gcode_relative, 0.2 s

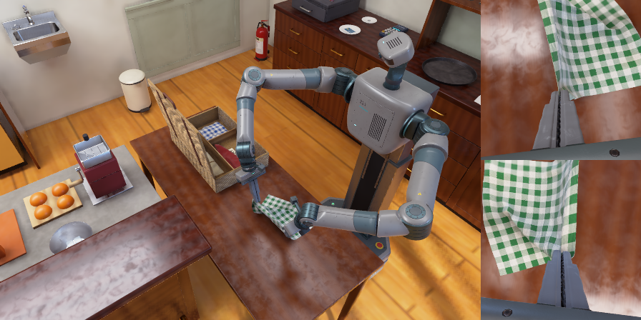R 657 -124 112, 0 34 -94, 100 1 0, 2. L 658 100 110, 0 -36 -93, -100 0 0, 2. Base. Camera 1287 671 1403, -39 -58 -71, -82 57 -1

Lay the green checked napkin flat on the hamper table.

T1 G91 G1 X17.6 Y0.1 Z-16.2 A0.0 B0.0 C0.0 S2.8
T2 G91 G1 X17.3 Y0.3 Z-16.1 A0.2 B0.2 C-0.1 S0.0
